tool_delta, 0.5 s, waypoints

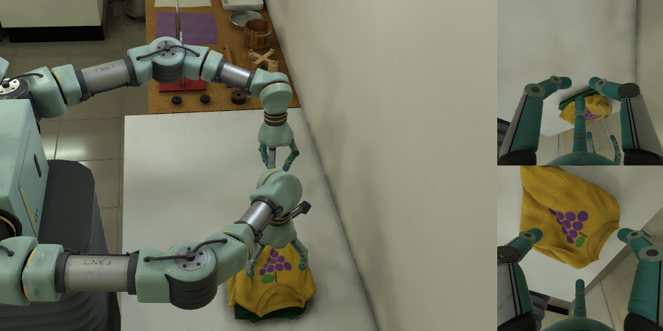R 127 1044 736, 5 100 0, 17 -1 -99, 123, tips 0 -69 146, 60 34 146, -61 35 147. L 144 1041 1029, 11 98 -19, 97 -6 24, 32, tips 0 25 147, 21 -12 147, -21 -12 147. Base. Camera 1995, 5 71 70, 100 -6 0

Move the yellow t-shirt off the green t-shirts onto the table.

R483485497497499478461t500515500i478488500m520489500 L500500500499500501513t500507500i506497500m494497500 B500500500
